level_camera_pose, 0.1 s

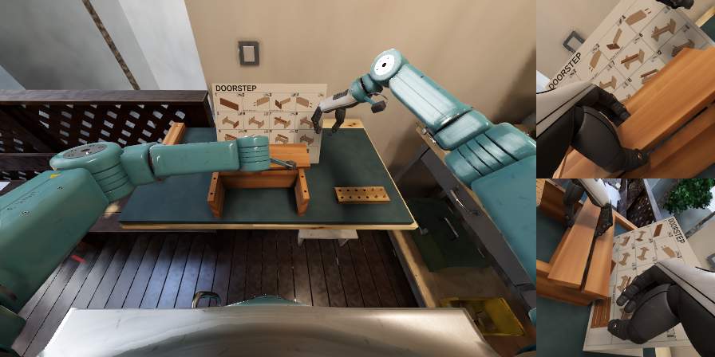R 188 367 495, 0 100 0, -92 0 40, 22, tips 15 28 124, 21 66 126, 4 65 125. L -21 423 414, -1 98 22, 3 22 -97, 46, tips 15 -16 124, 21 -77 125, 4 -78 125. Base. Head 0 52. Camera 583, 0 78 62, 100 0 0
R547592374500600500408500540022t500500500i500500500m500500500 L495606354499598522503522403046t500500500i500500500m500500500 B500500500 E500500

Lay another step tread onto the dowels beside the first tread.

L495606354499598522503522403032t501487498i500508499m500504499 E500499
